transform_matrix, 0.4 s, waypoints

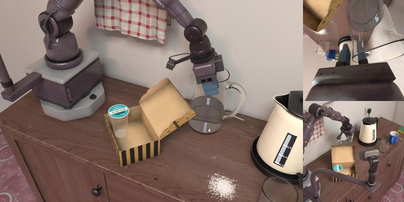R 508 43 988, 34 8 -94, -24 97 0, 21. Camera 623 -595 1442, -34 70 -63, 90 43 0
matrix: -0.909 -0.243 0.338 0.508 -0.228 0.970 0.084 0.043 -0.348 -0.001 -0.937 0.988; gripper: 0.021

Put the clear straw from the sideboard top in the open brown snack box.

matrix: -0.910 -0.241 0.337 0.508 -0.226 0.971 0.083 0.044 -0.347 0.000 -0.938 0.984; gripper: 0.000
